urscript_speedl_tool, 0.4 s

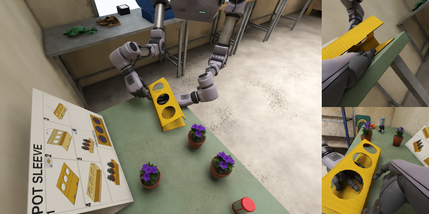R -92 542 568, 45 88 13, 19 5 -98, 47, tips 15 4 123, 24 89 125, 5 43 74, -11 40 66, -27 37 59. L 37 641 551, -45 89 2, 89 45 -4, 30, tips 55 -104 75, 30 -144 96, 5 -154 101, -20 -145 97, -44 -122 85. Base. Camera 1445, -3 75 66, 100 4 0

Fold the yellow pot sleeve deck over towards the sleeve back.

speedl(in_tool([-0.066, 0.006, -0.019, 0.01, 0.13, 0.00]), a=5) # right
rq_move(135) # right
set_thumb([0.000, 0.004, 0.001]) # right
set_index([0.000, 0.000, 0.002]) # right
set_middle([0.000, 0.000, 0.000]) # right
set_ring([0.000, 0.000, 0.000]) # right
set_little([0.000, 0.000, 0.000]) # right
speedl(in_tool([0.000, 0.000, 0.000, 0.00, 0.00, 0.00]), a=5) # left
rq_move(216) # left
set_thumb([0.000, 0.000, 0.000]) # left
set_index([0.000, 0.000, 0.000]) # left
set_middle([0.000, 0.000, 0.000]) # left
set_ring([0.000, 0.001, 0.002]) # left
set_little([0.001, 0.003, 0.003]) # left
set_base([0.000, 0.000, 0.000])
